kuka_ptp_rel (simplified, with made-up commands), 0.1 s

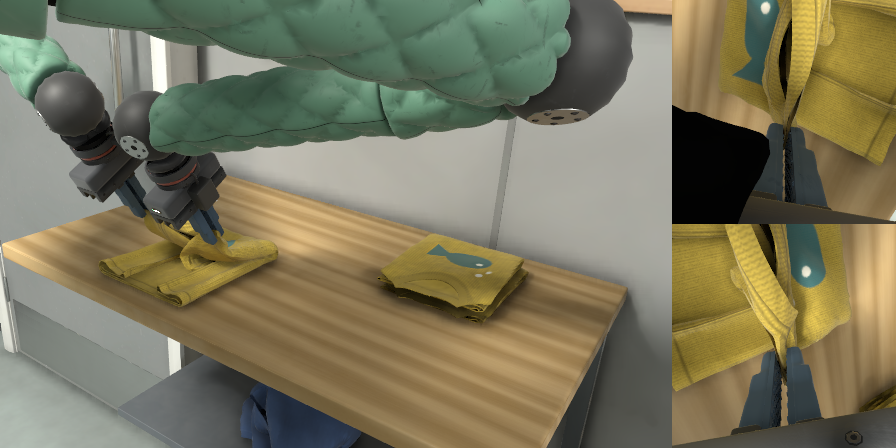R joints 79 33 -109 127 36 -82 14, 613 -25 911, 50 0 -86, 86 1 50, 7. L joints 92 40 -125 132 35 -72 19, 602 121 918, 51 0 -86, -86 -1 -51, 4. Torso joints 782. Base. Camera -13 -658 1283, 78 51 -37, 56 -82 5

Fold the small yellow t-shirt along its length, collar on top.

R: PTP_REL {A1 -1.06, A2 -0.27, A3 -0.89, A4 0.39, A5 -2.97, A6 -0.96, A7 1.16}
R: GRIP(5.9)
L: PTP_REL {A1 -1.26, A2 -0.37, A3 -0.78, A4 0.45, A5 -3.09, A6 -1.53, A7 1.58}
L: GRIP(5.5)
SET_torso({t1 1.4})
